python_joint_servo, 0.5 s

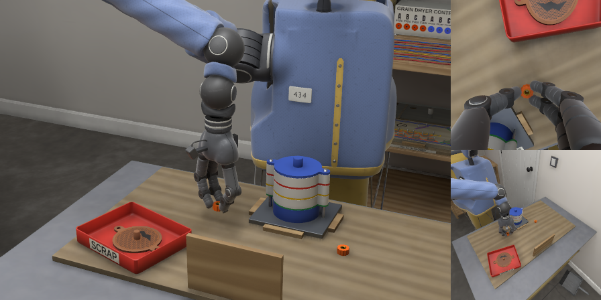R joints 136 37 -126 125 -66 24 -54, 624 -194 75, 1 0 -100, -70 -72 -1, 14, tips 0 -20 176, 15 17 178, -15 17 177. Torso joints 449. Base. Camera 2094 103 874, -90 -17 -41, -18 98 -1
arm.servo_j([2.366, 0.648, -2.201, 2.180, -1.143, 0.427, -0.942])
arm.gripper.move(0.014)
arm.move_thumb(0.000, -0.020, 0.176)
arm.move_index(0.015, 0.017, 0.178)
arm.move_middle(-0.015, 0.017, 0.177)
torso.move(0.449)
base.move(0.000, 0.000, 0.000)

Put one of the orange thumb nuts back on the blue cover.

arm.servo_j([2.504, 0.572, -2.155, 2.201, -1.113, 0.593, -1.872])
arm.gripper.move(0.000)
arm.move_thumb(0.000, -0.010, 0.172)
arm.move_index(0.015, 0.009, 0.175)
arm.move_middle(-0.015, 0.010, 0.175)
